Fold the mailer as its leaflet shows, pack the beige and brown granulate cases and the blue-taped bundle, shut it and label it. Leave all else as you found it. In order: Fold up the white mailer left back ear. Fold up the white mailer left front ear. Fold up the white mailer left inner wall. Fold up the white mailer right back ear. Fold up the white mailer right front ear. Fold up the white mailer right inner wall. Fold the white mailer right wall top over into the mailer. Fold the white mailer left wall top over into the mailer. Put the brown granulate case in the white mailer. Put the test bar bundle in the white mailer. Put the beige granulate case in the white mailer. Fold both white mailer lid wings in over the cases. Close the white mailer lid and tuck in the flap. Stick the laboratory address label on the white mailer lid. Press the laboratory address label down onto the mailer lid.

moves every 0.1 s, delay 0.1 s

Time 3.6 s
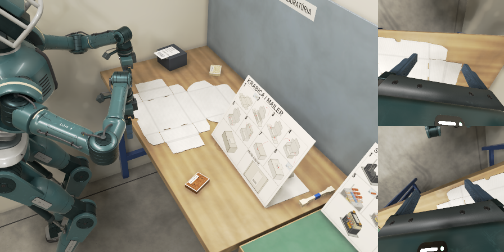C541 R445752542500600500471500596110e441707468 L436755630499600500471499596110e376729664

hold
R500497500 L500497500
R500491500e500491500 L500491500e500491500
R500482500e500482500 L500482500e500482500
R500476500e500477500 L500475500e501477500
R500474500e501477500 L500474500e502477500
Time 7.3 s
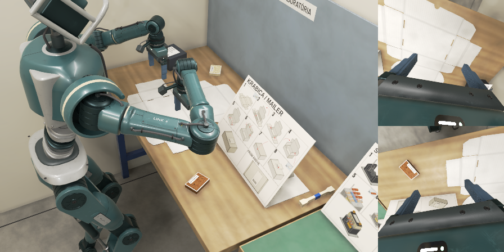C541 R501734536499600500450500586110e514689462 L471737619499600500450499586110e405712638

hold
hold
R498501502501501501500
R494501505502502504500
R488502509503503507500e500502503
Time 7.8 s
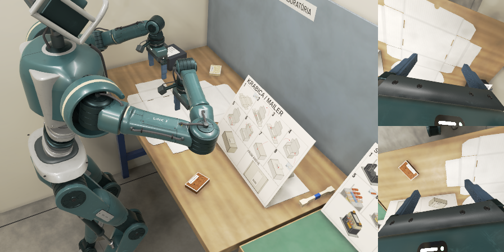C541 R500734536498600501450498587110e514689462 L471737619499600500450499586110e405712638

R483503513505505510500e500501503
R478502516506508512500e500502502
R474500520507510516500e500502503
R469498524508512519500e500503504
R467495527508514522500e500503504
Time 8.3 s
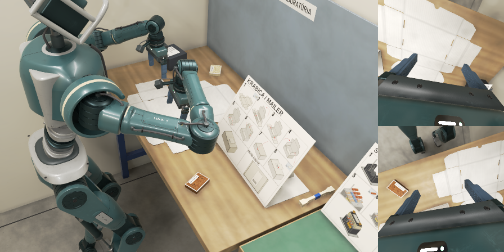C541 R489735545477596512465480591110e514691464 L471737619499600500450499586110e405712638

R465490530507517526500e500504505
R464484534506520529500e499507507
R466479537505522532500e499507507
R470473540504525535500e499507506
R476468542502527538500e499507506
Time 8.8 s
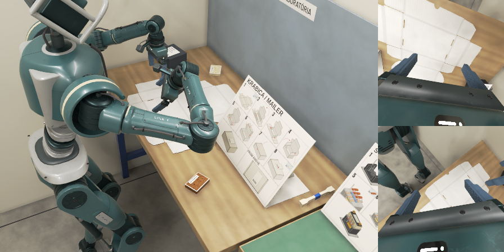C541 R471727562441572536514465592110e514693467 L471737619499600500450500586110e405711638

R485464544499529541500e499507507
R496462546497531544500e499506507
R508463547494532547500e498509508
R521466546492533549500e497511508
R532473544490533550500e497510508
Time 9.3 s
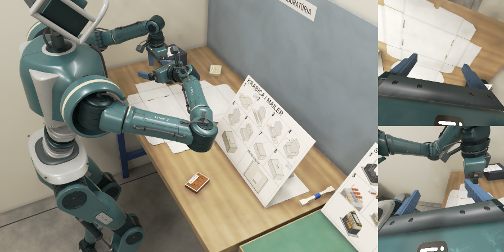C541 R468708586434523571574509567110e514696472 L471737619499600500450499586110e405712638

R542482541489533551500e497510509
R549493537488533553500e497510510
R553505532487533553500
R554516525486533553500
R550526518485532553500
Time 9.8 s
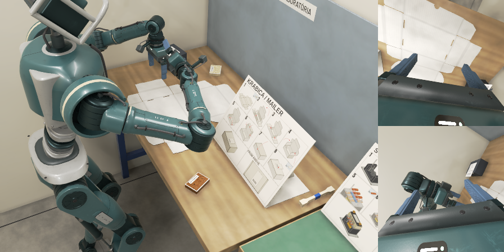C541 R492703606479500598550586511110e512701477 L471737619499600500450499586110e405712638

R543536512485530553500
R533545507484530552500
R521551501484529550500
R510553497483528548500e494507518
R500554493483527545500e495503520
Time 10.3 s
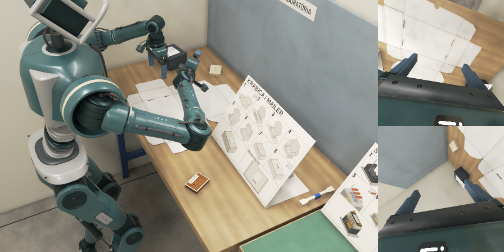C541 R509726610520531593456587480110e509707484 L471737619499600500450499586110e405712638

R490551490482527542500e496500521
R482548487481526539500e495500522
R478541486482525534500e495498522
R475536484482524529500e494498521
R474529483483521523500e495496520
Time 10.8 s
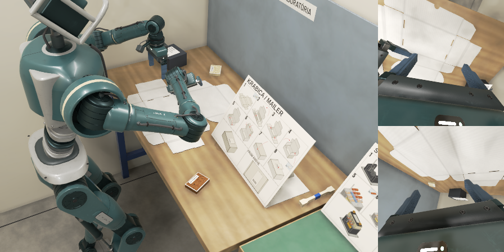C541 R502751604521574563405530496110e507708495 L471737619499600500450499586110e405712638

R476521484484519519500e495496517
R479517484485517515500e495497516
R482512486487514512500e496497513
R485509488490511509500e497498510
R488506491492508507500e497498508
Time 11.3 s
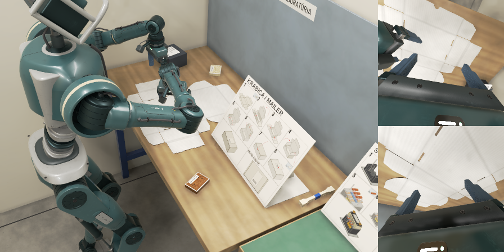C541 R490760596511593535403503523110e504706503 L471737619499600500450499586110e405712638

R492504494494506504500e497500506
R496502497497503502500e499499503
R498501498
hold
R500500500
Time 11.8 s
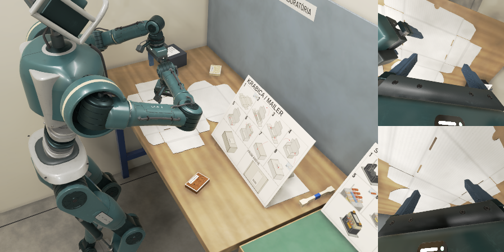C541 R487762593509596528405500530110e503706506 L471737619499600500450499586110e405712638

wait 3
L501500501
L504502504
L509505509499501500500
L514509515498502499500
L518513521
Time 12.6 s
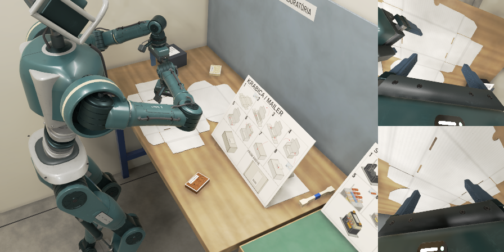C541 R487762593509596528404500530110e503706506 L474739622499600499450500587110e406711638

L520516528499502499500
L521519533499503499500
L520522537499503499500
L517524540501503499500
L512524542502503499500
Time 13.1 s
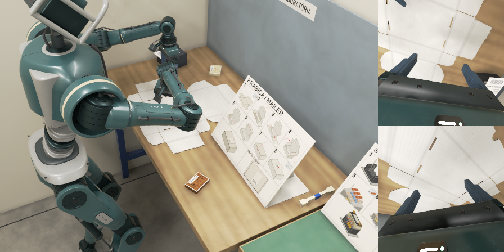C541 R487762593509596528404500530110e503706506 L484749638500600497454503589110e410710637

L507524540502504499500
L504522537502504500500
L500520533503503501500e507501496
L498516526503502500500
L498511518502502500500
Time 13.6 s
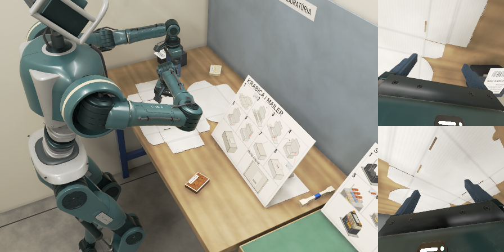C541 R487762593509596528404500530110e503706506 L486760657499600500460500592110e414709636

L499506510
L500502503
L500500501501500500500
hold
hold
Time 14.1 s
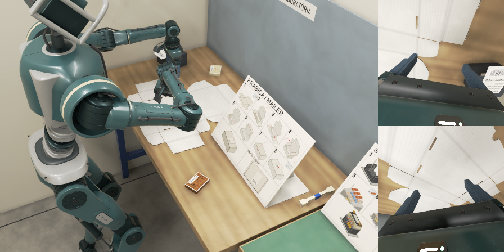C541 R487762593509596528404500530110e503706505 L485763661499600502462498592110e415709635

R498515502500500500490 L499505501500500500460
R496531504 L498511501500500500460
R495538506 L498514502500500500460
R497535505 L499514502500500500460
R497526503 L499513502500500500460
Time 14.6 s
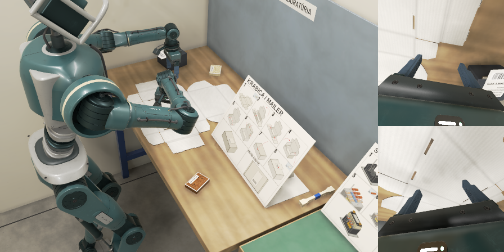C541 R486774595509596528404500530100e500711507 L485767662500600502461498592085e414710635

R499518501 L499514502500500500460
R500512500500499500500 L499513502500500500460
R500511500 L498513502500500500460
R501507500 L499513502500500500460
L499515503500500500460
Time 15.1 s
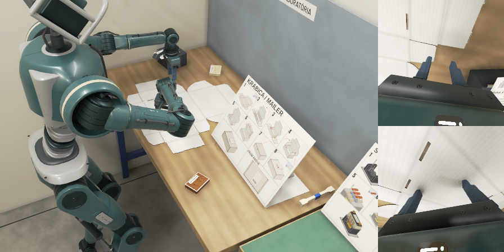C541 R485781596508595529404500529100e497715508 L484774663500600502462498592040e415712633

L499515503500500500464
L499514503
L500516502
L501518501
L500512501
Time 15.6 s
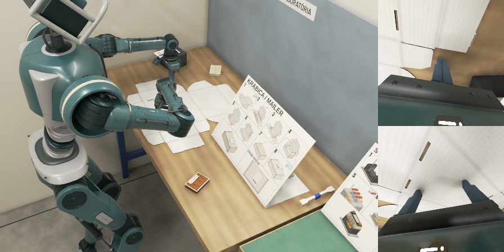C541 R485781596508596528404500529100e497715508 L483782664499600502462498592000e417714631

L500504501
L500504501
hold
L500504500
R501508500 L502503495
R501509500 L504501489
L505501487
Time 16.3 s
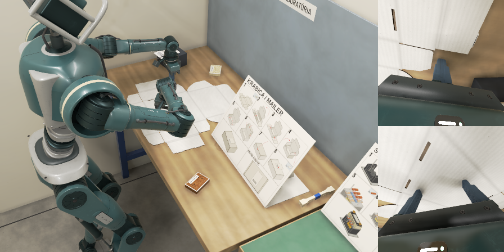C541 R485781596508596528404500529100e497715508 L484783663500600502461498592000e417714631

L504500492
L503496497
L503490496
L504484493498500499500
L505481491
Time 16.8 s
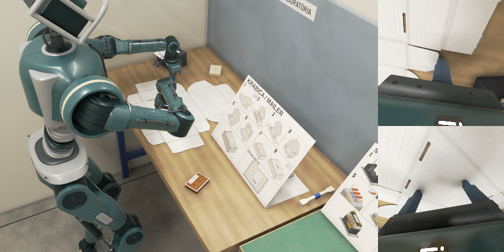C541 R485781596508596528404500529100e497715508 L484780660499600503461497592000e416715631

L507478485498501496500
L509476479499501494500
R500510500 L512478470499501492500
L515484464500500491500
L517496459500501490500
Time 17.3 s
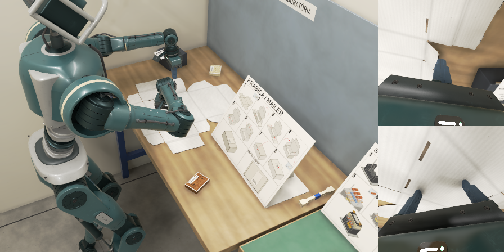C541 R485781596508596528404500529100e497715508 L489767651509600503461500592000e411715634

L517506462500501490500e491513495
L514516467500500491500e493513493
L511526474500500493500
L508532481499501495500
L506530489
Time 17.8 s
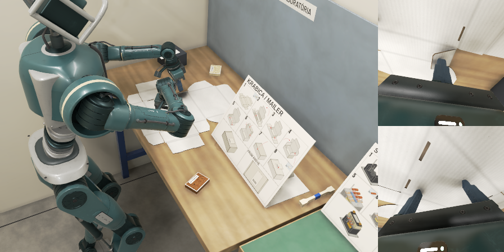C541 R485781596508595529404500529100e497715508 L496774633524597504463505593000e408722630

L503520496
L501504500
L501481500500500499500
L498459501502500498500
L488450504503500497500
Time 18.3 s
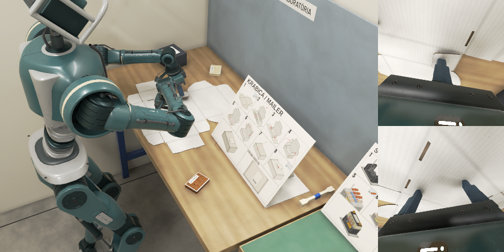C541 R485781596508596528404500529100e497715508 L497774631526596504463506593000e408724628

L474458507503500498500
L460475509
L450489511501499501500
L446498512501499502500
L445501512500499504500
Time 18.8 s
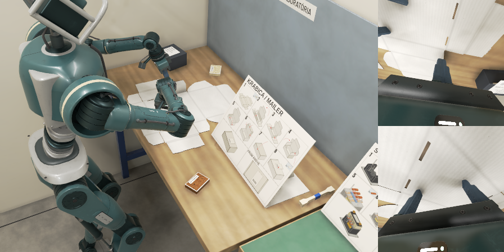C541 R485781596508595529404500529100e497715508 L478758635529595509462503593000e392720637

L445502512499500506500e452478512
L445502513499500507500
L445503513498499508500
L447506511497499510500
L455518510497500511500
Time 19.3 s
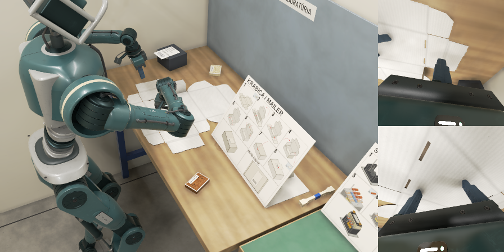C541 R485781596508595529404500529100e497715508 L449759641518598507461500592000e366708642

L464532509497500512500
L479546506496500511500
L493551502497500509500
L500542500498500505500
L501527501
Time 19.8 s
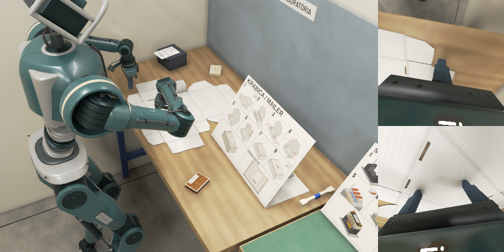C541 R485781596508596528404500529100e497715508 L436779643500600502462498592000e362708641

L500513501
hold
hold
L502502496
L503501491
L504501489
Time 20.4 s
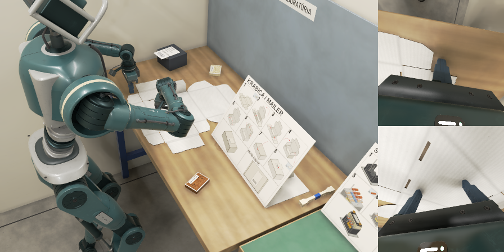C541 R485781596508595529404500529100e497715508 L436783643500600502461498592000e363712640

L503500493
L503496496
L502491496
L503485494498500499500
L504481491
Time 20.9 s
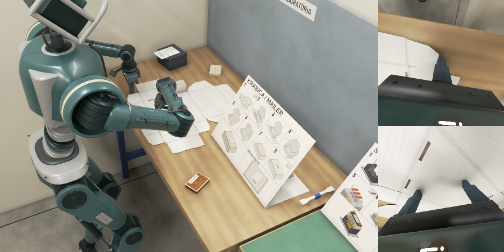C541 R485781596508596528404500529100e497715508 L437781640499600503461497592000e364712640

L506477486499501497500
L509475480499501494500
L512478472499501491500
L515483465500500490500
L516494461500500490500
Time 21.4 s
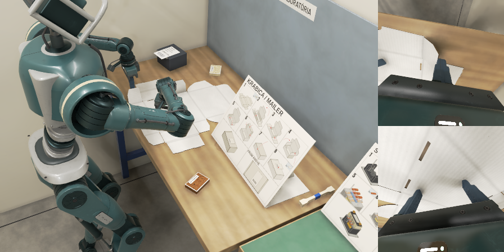C541 R485781596508596528404500529100e497715508 L440768633507600503462500592000e362708641

L516503462501501490500
L514516467501501491500
L512525474500500493500
L509531482499500496500
L506531489498501498500
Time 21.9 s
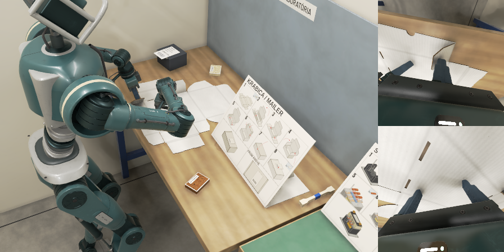C541 R485781596508595529404500529100e497715508 L448772615523597504463505593000e364717636

L502519496
L500504500
L500481500501500499500
L500460502502500498500
L501452513503499498500
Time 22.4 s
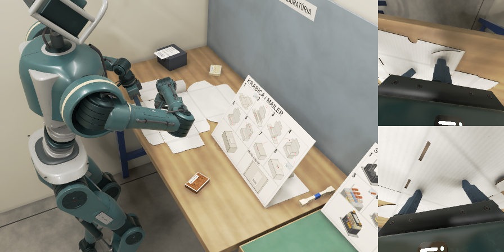C541 R485781596508596528404500529100e497715508 L449777611526597503464507593000e364720634

L502458525503499498500
L503472540502500499500
L504487550501500500500
L504497555501500502500
L504499555501499503500
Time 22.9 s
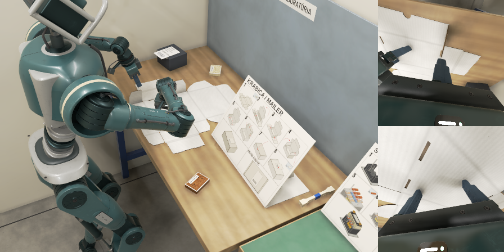C541 R485781596508595529404500529100e497715508 L450759627529596508463504593000e361708641

L504500555500499505500
L504501556499500506500
L505503555499500508500
L504506554499499509500
L504519546498499511500
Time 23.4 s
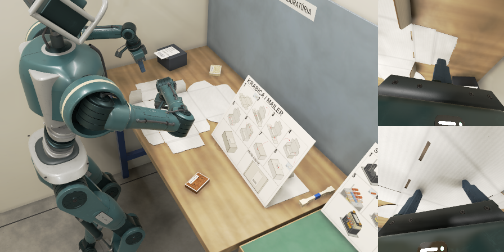C541 R485781596508596528404500529100e497715508 L451759656519598507462501593000e366706643

L503533536498500511500
L503546521498500510500
L501551508498500509500
L501542501
L500528500500500502500
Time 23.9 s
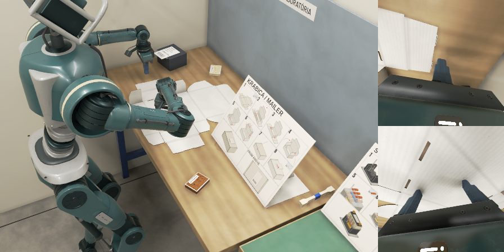C541 R485781596508596528404500529100e497715508 L452776671501600502462499592000e383714641

L500514501
hold
hold
L503502495
L504501490
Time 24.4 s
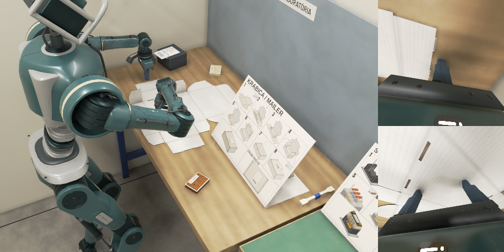C541 R485781596508595529404500529100e497715508 L452783671499600502462498592000e385716639

L505501488
L504501493
L502497497499500500500
L502491496
L503486494
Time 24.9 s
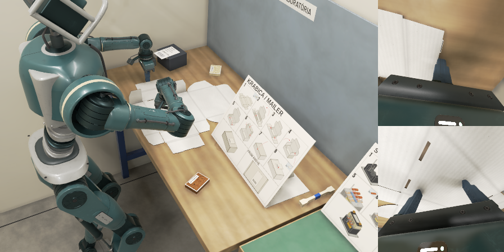C541 R485781596508596528404500529100e497715508 L453782668499600502462498592000e385717639

L504483491498500500500
L506479486497500499500
L509478480e499493504
L512480472496501499500
L515486465
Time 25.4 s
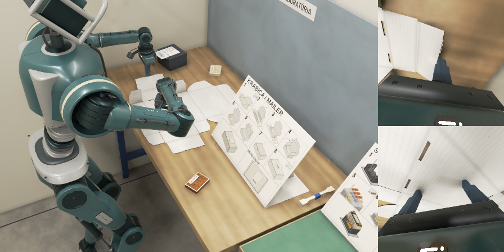C541 R485781596508596528404500529100e497715508 L455772664500600502461498592000e383714641

L517498460496501499500
L517511460496500499500
L514520467496500499500
L511525474497500499500
L508531482497500499500
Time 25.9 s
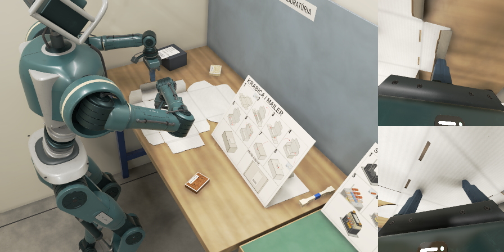C541 R485781596508595529404500529100e497715508 L463770646502600496461504592000e387717639

L505531490
L502520497
L500504500
L500481501
L500460501
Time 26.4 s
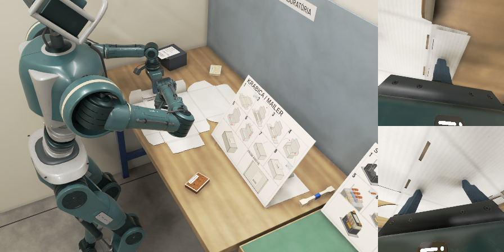C541 R485781596508595529404500529100e497715508 L465780640503600494461507592000e389722635

L501447501
L500450501
L500468501
hold
L501500501
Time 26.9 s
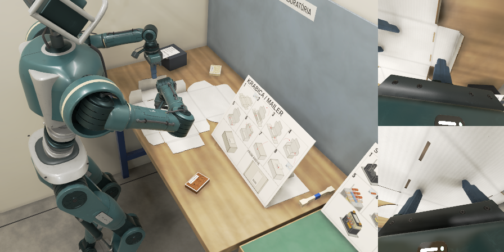C541 R485781596508595529404500529100e497715508 L465758640503600494461507592000e389715640

hold
hold
hold
L501502501
L502503502
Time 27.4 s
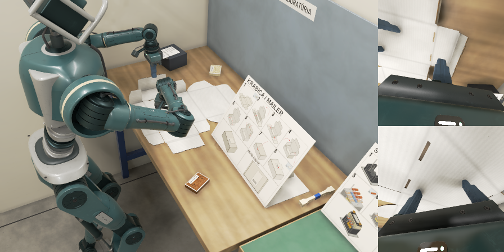C541 R485781596508595529404500529100e497715508 L465758640503600494461507592000e389715640

hold
hold
hold
R500497499499506498460 L505500492501506495540
R501484498499512497460e503492504 L509500484503511490540
R504473497500515497460 L510499480504513489540
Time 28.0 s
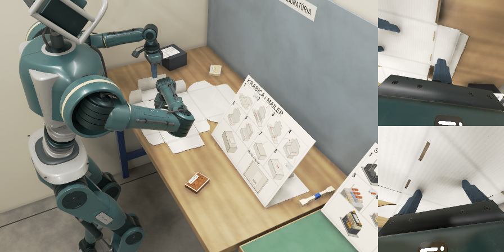C541 R485780595510596528405500531096e497715508 L466759639505600494464507593001e389716640

R508472493500515497460 L509499479505513489540
R515480488499514498460 L510500480505513490540
R520487484499514499460 L510501480504513491540
R523493482500514500460 L510501480504513492540
R524497481500514500460 L510503480504513493540
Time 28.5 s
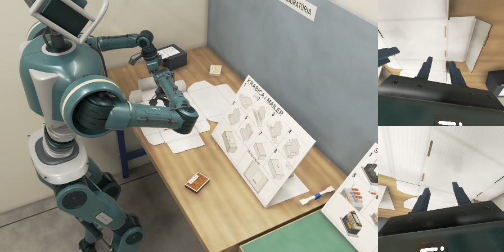C541 R491769591520595522417505555051e500710506 L471758629523597499489504599046e385718639

R524500481499514501460 L509506481503512494540
R524501481498514503467 L509509482503512495536
R524500481498514504500e507497487 L507513485502513497500
R524501481498514505500e507496487 L506516488502513499500
R524501481498514506500 L503519493501513500500
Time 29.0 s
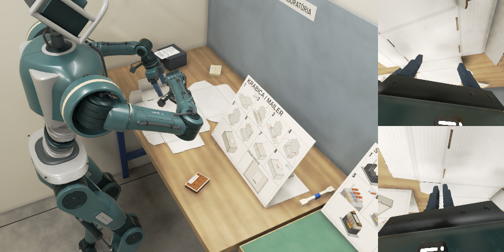C541 R504768581522596515433503575006e504710498 L476762619532595498512498599091e386721637

R524500481497514507500 L502521495500513500500
R524502481496514507500 L500522497500513501500
R523503483496513508500 L500521499500512502500
R522508483496511508500 L500521500499512503500
R519514485496508508500 L500521500498512503500
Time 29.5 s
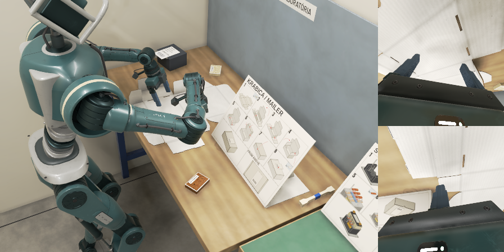C541 R516769571512599505454501589000e506709493 L477773617530595491535497593100e387723635

R512522490496504507500 L500518500
R505527496497501506500 L500514500500503500500
R500526500 L500513499
R500520500500500501500 L500511500500500500500
R500512500500500500500 L500509500
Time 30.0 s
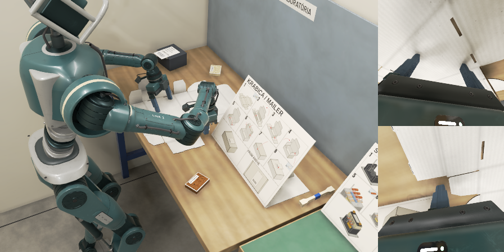C541 R522780567501600498461502592000e504712496 L477781616526596486546500589100e388724634

hold
hold
R497502505 L500510500
R494501509
R494501511
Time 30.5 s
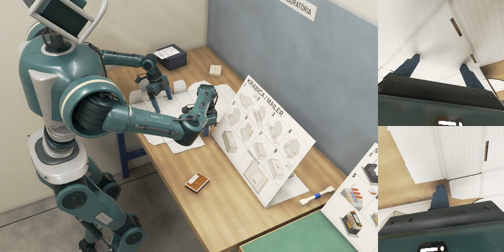C541 R521782567501600498461502592000e503713496 L477781616526596486546500589100e388724634

R496500508
R498496505
R499490504
R498484507501500501500e505491500
R497480510502500501500
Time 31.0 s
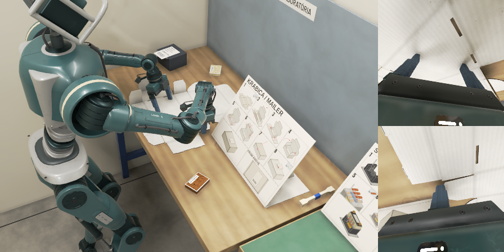C541 R520780570501600498461502592000e502713499 L477781616526596486546500589100e388724634

R494476515503500498500
R491474521505500496500
R487477530506499494500
R485483537507499493500
R483495541507499492500
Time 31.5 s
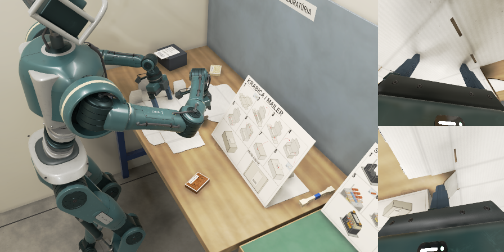C541 R516767579508600504461499592000e504708501 L477781617526596486546500589100e388724634

R485504539506500492500
R487516534505500493500
R490525528505500495500
R493531519504499497500e485509514
R496530512e487508510
